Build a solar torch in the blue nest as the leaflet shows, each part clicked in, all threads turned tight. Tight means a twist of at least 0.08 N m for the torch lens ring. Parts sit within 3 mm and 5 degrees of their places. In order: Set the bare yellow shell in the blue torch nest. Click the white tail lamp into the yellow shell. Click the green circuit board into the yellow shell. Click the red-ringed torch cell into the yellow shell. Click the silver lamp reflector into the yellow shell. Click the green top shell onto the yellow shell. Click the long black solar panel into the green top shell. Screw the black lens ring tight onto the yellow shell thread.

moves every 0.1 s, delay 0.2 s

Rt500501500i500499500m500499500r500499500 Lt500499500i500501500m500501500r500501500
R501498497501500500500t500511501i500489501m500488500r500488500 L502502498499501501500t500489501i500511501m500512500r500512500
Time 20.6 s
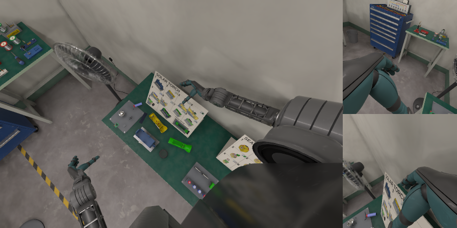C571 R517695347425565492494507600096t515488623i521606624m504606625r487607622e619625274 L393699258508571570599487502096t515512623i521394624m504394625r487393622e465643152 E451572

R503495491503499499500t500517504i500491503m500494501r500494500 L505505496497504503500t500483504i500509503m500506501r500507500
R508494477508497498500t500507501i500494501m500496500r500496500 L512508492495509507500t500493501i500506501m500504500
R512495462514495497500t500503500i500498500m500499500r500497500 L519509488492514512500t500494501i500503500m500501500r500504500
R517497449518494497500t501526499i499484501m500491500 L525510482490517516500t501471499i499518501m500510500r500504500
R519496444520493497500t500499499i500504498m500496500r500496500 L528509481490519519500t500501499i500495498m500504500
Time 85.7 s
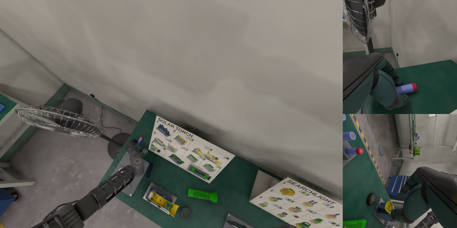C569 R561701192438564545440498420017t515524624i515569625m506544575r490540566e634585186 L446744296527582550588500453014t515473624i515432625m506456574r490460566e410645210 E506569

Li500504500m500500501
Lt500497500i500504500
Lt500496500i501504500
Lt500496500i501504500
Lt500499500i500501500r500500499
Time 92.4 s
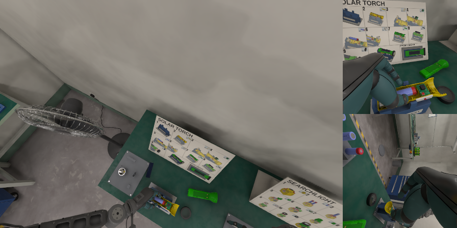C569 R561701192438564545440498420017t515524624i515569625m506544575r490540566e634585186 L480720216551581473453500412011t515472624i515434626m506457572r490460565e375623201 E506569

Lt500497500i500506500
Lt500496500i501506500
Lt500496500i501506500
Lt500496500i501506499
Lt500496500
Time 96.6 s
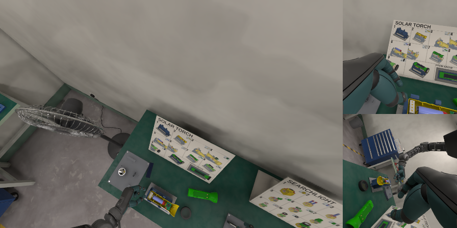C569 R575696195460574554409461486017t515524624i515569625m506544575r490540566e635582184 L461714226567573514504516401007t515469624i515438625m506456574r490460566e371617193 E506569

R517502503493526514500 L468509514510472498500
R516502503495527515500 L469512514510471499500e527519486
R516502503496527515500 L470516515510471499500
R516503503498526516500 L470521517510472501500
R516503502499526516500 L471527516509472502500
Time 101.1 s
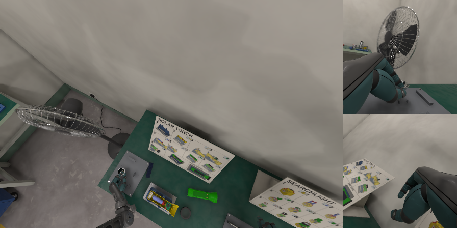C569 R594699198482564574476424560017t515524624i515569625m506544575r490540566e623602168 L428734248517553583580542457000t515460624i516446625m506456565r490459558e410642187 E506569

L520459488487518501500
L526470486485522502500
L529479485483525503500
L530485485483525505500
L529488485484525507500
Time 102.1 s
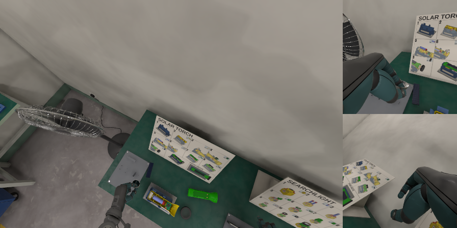C569 R594698198482564574476424560017t515524624i515569625m506544575r490540566e623602168 L454711231542589519519512403000t515460624i516446626m506455565r490458558e371614187 E506569

L530497485490523514500
L530498485491524515500
L531499484492525516500
L533499483493525517500
L534499481494525518500
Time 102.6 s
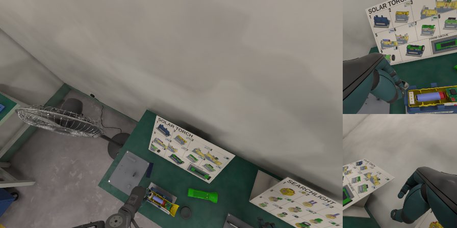C569 R594699198482564575476424560017t515524624i515569625m506544575r490540566e623602168 L469710222520597488477492403000t515460624i516446626m506455565r490458558e372618192 E506569

L534500481496525519500
L534502481498525519500
L534502480500525519500
L533503480501525519500
L533504479503525519500
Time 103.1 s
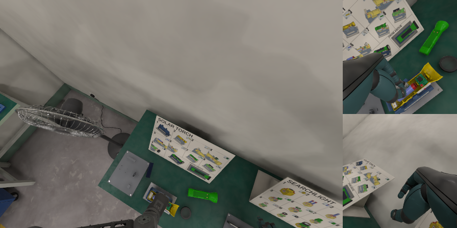C569 R594699198482564575476424560017t515524624i515569625m506544575r490540566e623602168 L485710211479596481443472423000t515460624i516446626m506455565r490458558e389634196 E506569

L532507480504524517500
L529510480505522515500
L520513487504515511500
L510515493502508506500
L503511498
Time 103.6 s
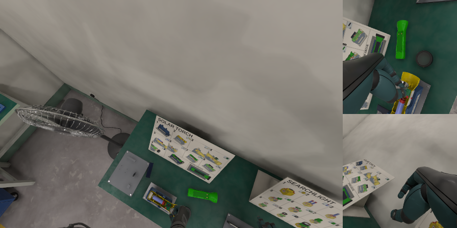C569 R594699198482564574476424560017t515524624i515569625m506544575r490540566e623602168 L500713202447585504427456448000t515460624i516446626m506455565r490458558e416645196 E506569

L500505499
hold
hold
L500503501499502498500
L500505502499503497500
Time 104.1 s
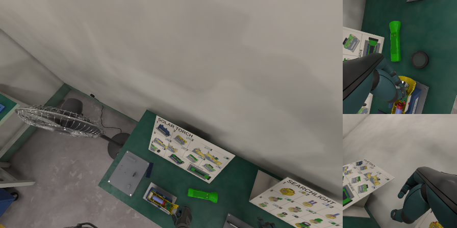C569 R594699198482564574476424560017t515524624i515569625m506544575r490540566e623602168 L501717201444583507426454451000t515460624i516446626m506455565r490458558e422646196 E506569

L499508502499502497500
L500509501
L500509501
L501508500
L500506500
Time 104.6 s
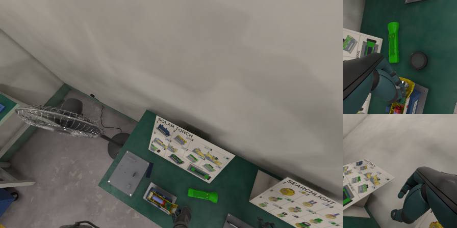C569 R594699198482564574476424560017t515524624i515569625m506544575r490540566e623602168 L501720201447585507423456453000t515460624i516446626m506455565r490458558e420646198 E506569

L500503500
hold
L500501500500501500500t500496499i501506498
Lt500499500i500502500
Lt500501500i500499500
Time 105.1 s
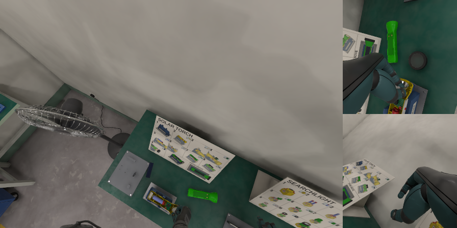C569 R594699198482564574476424560017t515524624i515569625m506544575r490540566e623602168 L502723201447585507423456453000t515460624i516446626m506455565r490458558e421646198 E506569

Lt500503500i500497500
Lt500505499i499495499
Lt500504500
Lt500502500i499495500m500501503r500501503
Lt500501500m500501505r500501505
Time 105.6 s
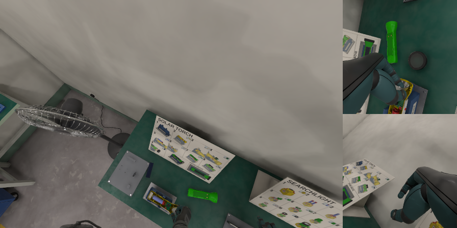C569 R594699198482564574476424560017t515524624i515569625m506544575r490540566e623602168 L502723201448585508423456454000t515464624i516443625m506455565r490458558e421646198 E506569

L501499499t500501500m500499504r500502506
L503497497t500501501m500499504r500501505
L506495495m500500502
L507494494m500500502r500500502
L507493495501499500500m500500502
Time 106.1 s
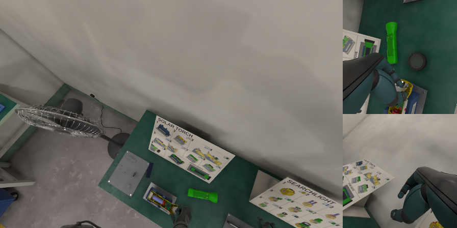C569 R594699198482564574476424560017t515524624i515569625m506544575r490540566e623602168 L502722201448585507423456454005t515467624i515439626m507455570r490460564e421646198 E506569

L505491498505494498500
L504488501510490496500t500494500i501506500m500501503
L500490504512487495500
L498493507513487495500t500494500i501506500
L495498510513487495500t500494500i501506500
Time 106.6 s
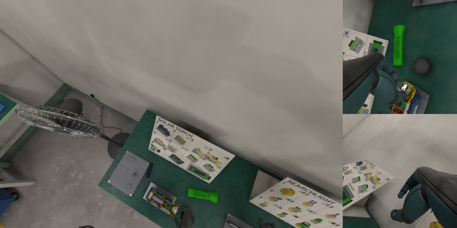C569 R594699198482564574476424560017t515524624i515569625m506544575r490540566e623602168 L505717200450586510426464443001t515464625i516441626m507456574r490460566e423646195 E506569

L493501510513487495500t500497499i500503499e500500498
L492504509513487495500t501492497i501508497m500500498r500500498e501500499
L492505508513487496500t501491497i501509497m500500497r500500497
L493507503513487495500t501495499i501505499m500500497r500500497
L494508500512488495500m500500497r500500497
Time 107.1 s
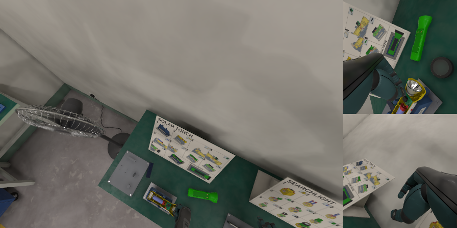C569 R594698198482564574476424560017t515524624i515569625m506544575r490540566e623602168 L502717205454587519441486420000t515458624i516447625m507456574r490460565e423646192 E506569

L496506499508492497500m500500497r500499498
Lm500500497r500499498
L500500500t500495498
hold
Lt500496498
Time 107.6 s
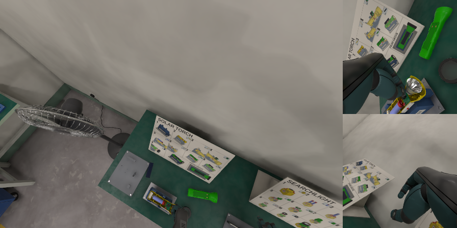C569 R594699198482564574476424560017t515524624i515569625m506544575r490540566e623602168 L500720205456586525453501412000t515459625i517447626m507456569r490459561e426645189 E506569

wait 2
L500503500i501504499
L500506500
L499507500
L499507499
L499507499
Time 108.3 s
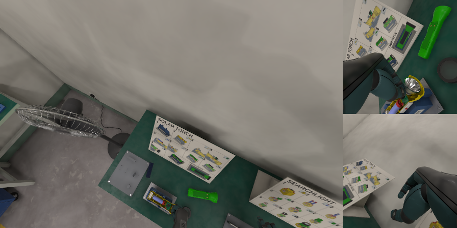C569 R594699198482564574476424560017t515524624i515569625m506544575r490540566e623602168 L500721205456586525453501412000t515459624i517448626m507456568r490459560e426645189 E506569

L498507499t501493497i501507497m500500499
Lm500500498r500499498
L497506500t502492498m500500497
L497507500r500499498
Lt502491498m500499498
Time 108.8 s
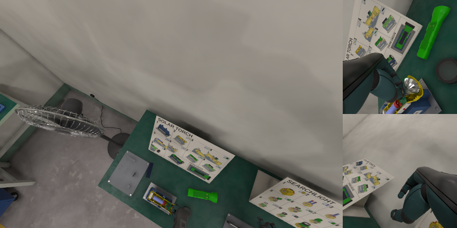C569 R594699198482564574476424560017t515524624i515569625m506544575r490540566e623602168 L501722205456587525453501412000t514459624i517448625m507456567r490458559e427645189 E506569

hold
hold
L496501501t502493498i501507498m500500501
L496495501t502497499i500503499m500501504r500501503
L498488501t501503500i499498500m500502508r500502507
L502482502500499499500t500505500i499496500m500501508r500502507
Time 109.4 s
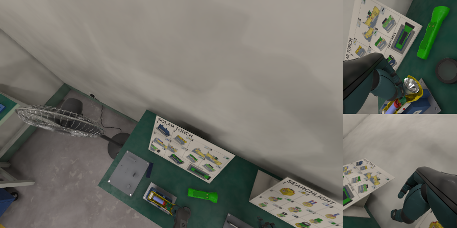C569 R594699198482564574476424560017t515524624i515569625m506544575r490540566e623602168 L501722205456587525453501412000t514458624i517447626m507455565r490458558e427645189 E506569

L512475506497497493500r500501505
L523472510493495485500t500506500i499494500
L533478514490493479500t501516500i499484500e498502506
L539488516489491475500t501525500i499475500e503503509
L542496519490491473500
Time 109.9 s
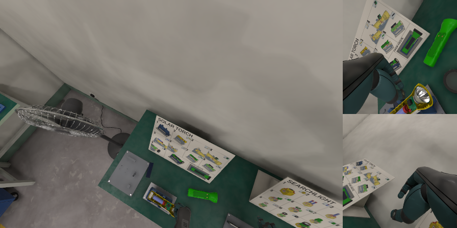C569 R594698198482564574476424560017t515524624i515569625m506544575r490540566e623602168 L505712207465592518456501410000t514463624i516443626m507457574r490460566e423645189 E506569

L541501517490491473500t500513500
L540507516491491472500
L540513517492491472500
L536527515493492474500
L531541512495493478500
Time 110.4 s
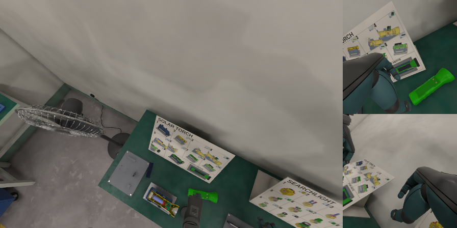C569 R594698198482564574476424560017t515524624i515569625m506544575r490540566e623602168 L528710215510600498472501404036t515488624i515418626m507457574r490460566e426646193 E506569

L519549507497495486500
L509549502499498493500
L502538500
L499524500
L499511500500500500500
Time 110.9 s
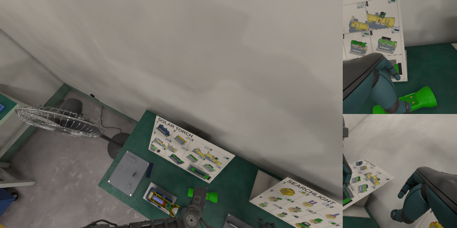C569 R594698198482564574476424560017t515524624i515569625m506544575r490540566e623602168 L543730220541591493483500401036t515489624i515418626m507457574r490460566e436647198 E506569

hold
hold
hold
L501505498e504501507
L503509496e508500510
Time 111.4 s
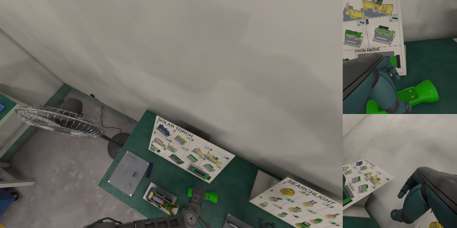C569 R594698198482564574476424560017t515524624i515569625m506544575r490540566e623602168 L543736220542591493483500402036t515489624i515418626m507457574r490460566e440647199 E506569

L504512497e512500511
L502513498t500498500e512499508
L500513499499501500500t500494500i500504500r500500499
L500510499t500498500i500502500r499500500
Lt500495500i500504500r500500499
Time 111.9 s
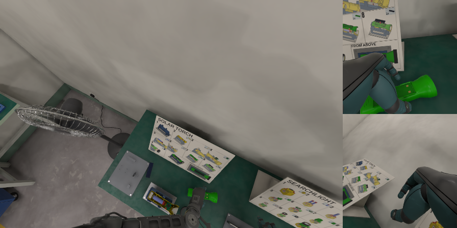C569 R594698198482564574476424560017t515524624i515569625m506544575r490540566e623602168 L544742219541591493483500402035t515488624i515418626m507457574r490460566e444647203 E506569

L500502500t500501500i500500499r500500501
hold
L500500500t500496500i500505500
Li500505501
hold
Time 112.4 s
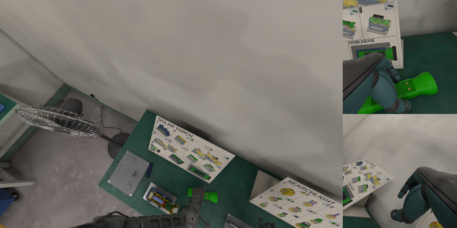C569 R594698198482564574476424560017t515524624i515569625m506544575r490540566e623602168 L544744219542591492482499402031t515485624i515422625m507457574r490460566e446647204 E506569

Lt500496500i500505500
Lt500496500i500507500
Li500507500
Li501504499r500500499
Lt500493499i501507498m500500498r500500498
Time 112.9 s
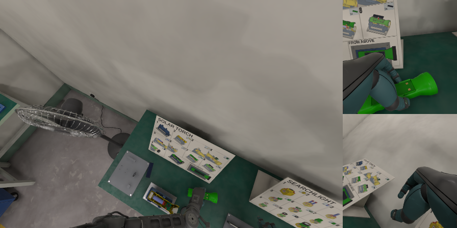C569 R594698198482564574476424560017t515524624i515569625m506544575r490540566e623602168 L544743218542591492482499402022t515480625i515428626m507457574r490460566e446647204 E506569

Lt500488498i501511497m500500497r500500497
Lm500500497r500500497
Lt500487497i501512497m500500497r500500497
Lt501487497m500500497r500500497
Lm500500497r500500497
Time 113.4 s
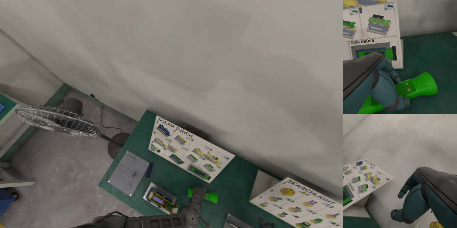C569 R594698198482564574476424560017t515524624i515569625m506544575r490540566e623602168 L544743218542591492482499402020t515478625i515430625m507457570r490460563e446647204 E506569

Li502512498m500500497r500500497
hold
L500496500m500500497r500499497
L500489500
L499475500
L498460500m500499498r500499499
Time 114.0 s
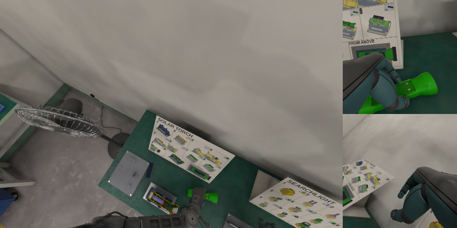C569 R594698198482564574476424560017t515524624i515569625m506544575r490540566e623602168 L544742218542591492482499402019t515477624i515431626m507456566r490459558e446647203 E506569

L493449500501501500500e464501495
L484445498501503500500e457500497
L469451496500505500500m500499499r500499499e448497500
L455463493500507500500e440493504
L444476492500509500500
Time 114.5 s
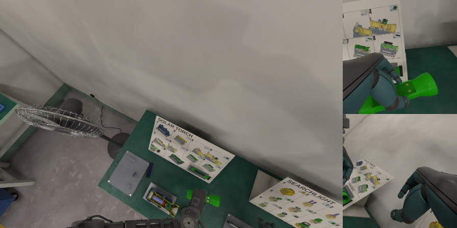C569 R594698198481564574476424560017t515524624i515569625m506544575r490540566e623602168 L539719218541591491479500402019t515477624i515431626m507455563r490458556e430648201 E506569

L439486492501510500500
L438493492501511500500
L438498491500511500500
L440502492500510500500
L445507493500509500500
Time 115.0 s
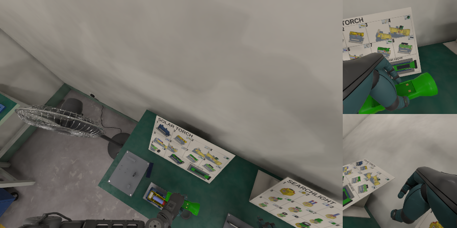C569 R594698198481564574476424560017t515524624i515569625m506544575r490540566e623602168 L509709214539591485463500407019t515477624i515431626m507455563r490457556e397640205 E506569

L459512495500507499500
L478515497
L493513499500501500500
hold
hold
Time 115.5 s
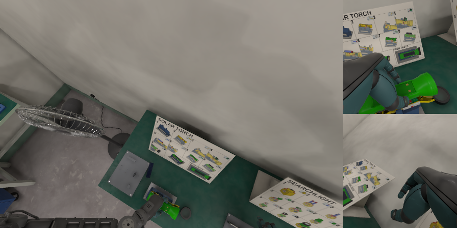C569 R594699198481564574476424560017t515524624i515569625m506544575r490540566e623602168 L488714211537591480452501412019t515477624i515431626m507455563r490457556e379628209 E506569

L499500500
hold
L501502501498500502500
L502504503495500504500
L503507504494500505500
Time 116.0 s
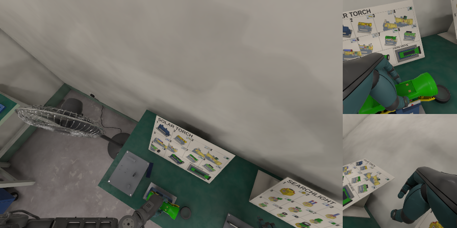C569 R594698198482564574476424560017t515524624i515569625m506544575r490540566e623602168 L488715211537591480452500412020t515477624i515431626m507455563r490457556e379628209 E506569

L502509502495500504500
L501509500497500502500
L500509499
L499507500
L500505500
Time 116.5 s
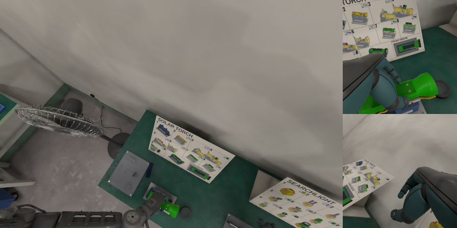C569 R594698198482564574476424560017t515524624i515569625m506544575r490540566e623602168 L489719211531591473452490413020t515477624i515431626m507455563r490457556e381631212 E506569

hold
L500501500
Lt501495499i501506499
Lt501500500i500501500
Lt500502500i500498500
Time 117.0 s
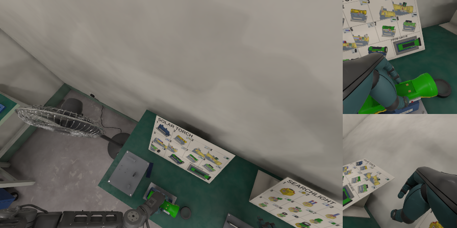C569 R594698198482564574476424560017t515524624i515569625m506544575r490540566e623602168 L489721211531591473452490413020t515477624i515430626m507455563r490457556e382631212 E506569

Lt500504500i500496500
Lt500506500i500493500m500501503r500501502
Lm500501506r500502506
Lt500502500i500497499r500502508
Lm499500506r500502506
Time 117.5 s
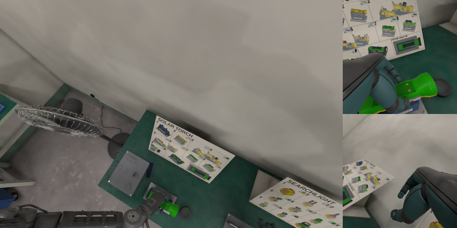C569 R594698198482564574476424560017t515524624i515569625m506544575r490540566e623602168 L489721211531591473452490413028t515482624i515424626m507455564r490458557e382631212 E506569

L500497500m499500505r500501504
L500493500m500501505r500500503
L500490500
L500490500
L498493501t500488500i500511500m500500501
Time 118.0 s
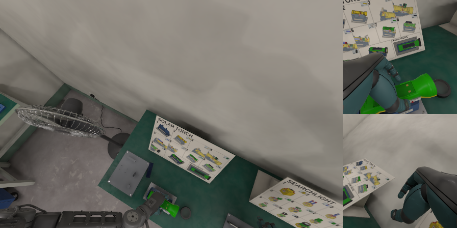C569 R594698198482564574476424560017t515524624i515569625m506544575r490540566e623602168 L489719211531591473452491413029t515483624i515423625m506456573r490460565e382631212 E506569

L494497503
L491500505t500489500i500511500
L491502506t499490500i500511500
L493502504t500498500i500504500
Lt500496499i500504499m500500499r500500499
